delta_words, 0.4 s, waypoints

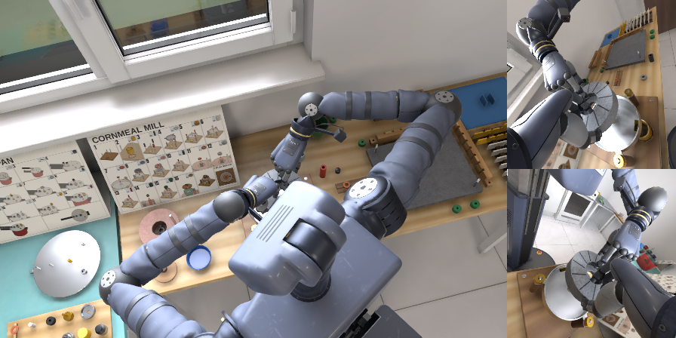R 7 1084 559, -6 100 -8, -60 -10 -79, 19, tips 15 23 124, 14 70 125, 6 45 63, -10 43 56, -22 42 51. L -53 1084 481, 6 100 8, -60 10 -80, 19, tips 15 -23 124, 16 -69 125, 6 -45 63, -10 -43 56, -22 -42 51. Base. Camera 1307, -8 88 48, 100 9 0

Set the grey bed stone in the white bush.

R down 30 near 1 tipaway 0 close 15t502517496i503482495m500500500r500500500l500500500 L down 31 near 2 tipaway 0 close 15t503479495i502521494m500500501r500501500l500500500 B500500500
